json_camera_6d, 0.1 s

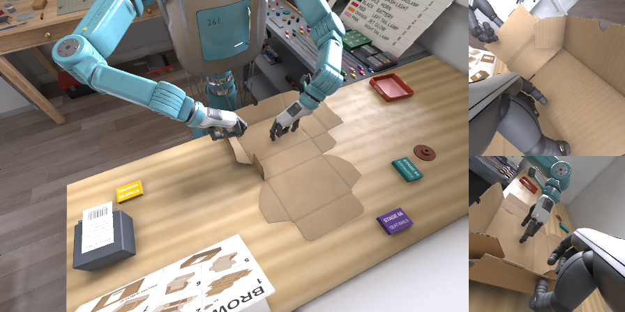R -12 -56 655, 21 52 82, 98 -16 -15, 18, tips 17 24 107, 17 70 107, 6 44 74. L 176 -80 773, 5 55 84, 88 -42 22, 46, tips 15 -5 123, 15 -89 124, 6 -44 74. Base. Camera 1369, -4 -54 -84
{"right": {"position": [-0.012, -0.056, 0.655], "rotation": [-0.056, -0.836, 0.546, 0.975, -0.163, -0.150], "gripper": 0.018, "thumb": [0.017, 0.024, 0.107], "index": [0.017, 0.070, 0.107], "middle": [0.006, 0.044, 0.074]}, "left": {"position": [0.176, -0.080, 0.773], "rotation": [-0.471, -0.726, 0.501, 0.881, -0.416, 0.224], "gripper": 0.046, "thumb": [0.015, -0.005, 0.123], "index": [0.015, -0.089, 0.124], "middle": [0.006, -0.044, 0.074]}, "base": [0.000, 0.000, 0.000]}

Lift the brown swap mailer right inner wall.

{"right": {"position": [0.022, -0.078, 0.647], "rotation": [-0.058, -0.838, 0.543, 0.975, -0.164, -0.150], "gripper": 0.017, "thumb": [0.017, 0.025, 0.106], "index": [0.017, 0.069, 0.108], "middle": [0.006, 0.044, 0.075]}, "left": {"position": [0.177, -0.074, 0.787], "rotation": [-0.470, -0.732, 0.494, 0.882, -0.415, 0.224], "gripper": 0.032, "thumb": [0.014, -0.017, 0.123], "index": [0.015, -0.085, 0.124], "middle": [0.006, -0.044, 0.074]}, "base": [0.000, 0.000, 0.000]}
